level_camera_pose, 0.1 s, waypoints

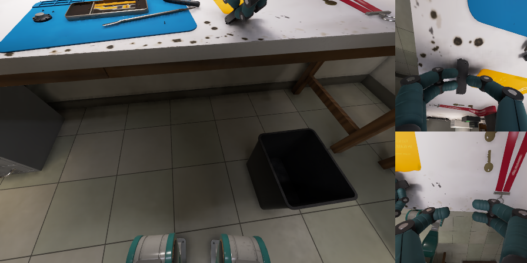R 232 29 327, 2 100 1, 97 -3 25, 35, tips 0 -27 129, 12 26 130, -12 26 130. L 77 103 321, 38 91 17, -43 1 90, 12, tips 0 17 129, 12 -13 131, -12 -13 131. Base. Head 0 57. Camera 868, 0 84 54, 100 0 0
R558507332502600501597497525035t500500500i500500500m500500500 L519526330538591517457501590012t500500500i500500500m500500500 B500500500 E500500

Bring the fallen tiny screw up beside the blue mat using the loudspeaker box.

R558507332502600502597497525036i500501500m500501500 L517526330538591517457501590009t500499500i500501499m500501499 E500498
